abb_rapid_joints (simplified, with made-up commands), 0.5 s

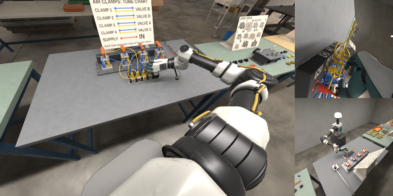R joints 0 83 97 151 -39 -153, 529 -408 86, 93 9 -37, -10 99 0, 17, tips 17 24 107, 17 68 108, 6 43 74, -10 41 63, -22 40 57. Torso joints 266. Base. Camera 100 -52 504, 44 -38 -82, -59 -80 6
MoveAbsJ [0.3,83.0,97.1,150.6,-38.9,-152.6], v10, fine, tool0;
g_MoveTo 16.8;
Set_thumb [17.4,23.7,107.1];
Set_index [17.2,68.0,107.9];
Set_middle [5.8,43.1,74.2];
Set_ring [-10.1,41.2,63.4];
Set_little [-22.2,40.3,57.4];
Set_torso [266.3];
Set_base [0.0,0.0,0.0];

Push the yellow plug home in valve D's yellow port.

MoveAbsJ [21.4,73.1,85.0,139.5,-75.4,-146.6], v200, fine, tool0;
g_MoveTo 13.4;
Set_thumb [16.9,27.0,106.5];
Set_index [17.4,66.6,107.7];
Set_middle [5.8,43.2,74.4];
Set_ring [-10.1,40.0,65.6];
Set_little [-21.6,39.1,59.4];
Set_base [0.1,0.0,0.0];
